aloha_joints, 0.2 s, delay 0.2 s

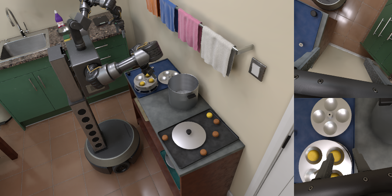R joints 110 18 -113 130 -68 -21 8, 481 -123 149, 42 8 -90, 20 -98 0, 46. L joints 146 50 -128 122 -80 33 163, 412 373 307, 0 -1 -100, -16 99 0, 110. Torso joints 668. Base. Camera 46 -1363 1184, 20 69 -69, 91 -39 -12
[2.554, 0.881, -2.233, 2.137, -1.396, 0.569, 2.838, 1.00, 1.926, 0.317, -1.976, 2.273, -1.195, -0.358, 0.140, 0.42, 0.668, 0.000, 0.000, 0.000]

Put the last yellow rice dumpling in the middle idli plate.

[2.553, 0.882, -2.234, 2.138, -1.395, 0.567, 2.838, 1.00, 2.057, 0.638, -1.974, 2.276, -1.200, -0.209, -0.096, 0.42, 0.668, 0.000, 0.000, 0.000]
